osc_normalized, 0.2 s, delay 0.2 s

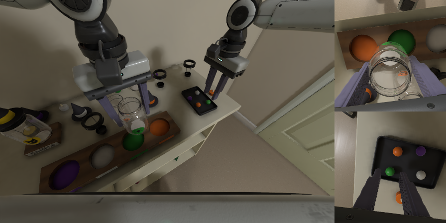R 494 -184 982, -1 0 -100, 87 50 -1, 36. L 342 102 1037, 1 0 -100, -52 85 0, 75. Base. Head 0 52. Camera 145 0 1307, 61 0 -79, 0 -100 0

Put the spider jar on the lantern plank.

[0.000, 0.000, 0.000, 0.000, 0.000, 0.000, 0.44, -0.036, 0.022, -0.012, 0.000, 0.001, 0.034, -0.02, 0.000, 0.000, 0.000, 0.000, 0.000]
